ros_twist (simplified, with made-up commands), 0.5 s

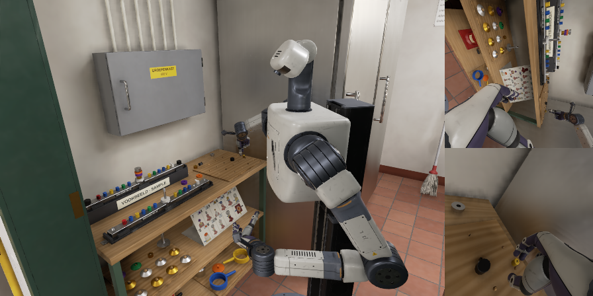R 145 -752 63, -3 -12 -99, -20 -97 12, 33, tips 15 23 124, 24 71 126, 6 71 125, -10 40 66, -21 39 59. L 215 -46 53, -29 -92 26, -64 38 66, 96, tips 15 12 123, 21 -106 124, 4 -106 125, -13 -107 122, -28 -104 102. Base. Camera 330 808 662, -4 -94 -34, -100 6 -4

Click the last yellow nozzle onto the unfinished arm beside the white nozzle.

right_twist: {linear: {x: -0.033, y: -0.041, z: -0.010}, angular: {x: 0.01, y: 0.00, z: -0.09}}
right_gripper: {position: 0.033}
right_thumb: {thumb_x: 0.000, thumb_y: 0.000, thumb_z: 0.000}
right_index: {index_x: 0.000, index_y: 0.000, index_z: 0.000}
right_middle: {middle_x: 0.000, middle_y: 0.000, middle_z: 0.000}
right_ring: {ring_x: 0.000, ring_y: 0.000, ring_z: 0.000}
right_little: {little_x: 0.000, little_y: 0.000, little_z: 0.000}
left_twist: {linear: {x: 0.000, y: 0.000, z: 0.000}, angular: {x: 0.00, y: 0.00, z: 0.00}}
left_gripper: {position: 0.096}
left_thumb: {thumb_x: 0.000, thumb_y: 0.000, thumb_z: 0.000}
left_index: {index_x: 0.000, index_y: 0.000, index_z: 0.000}
left_middle: {middle_x: 0.000, middle_y: 0.000, middle_z: 0.000}
left_ring: {ring_x: 0.000, ring_y: 0.000, ring_z: 0.000}
left_little: {little_x: 0.000, little_y: 0.000, little_z: 0.000}
cmd_vel: {linear: {x: 0.000, y: 0.000}, angular: {z: 0.000}}
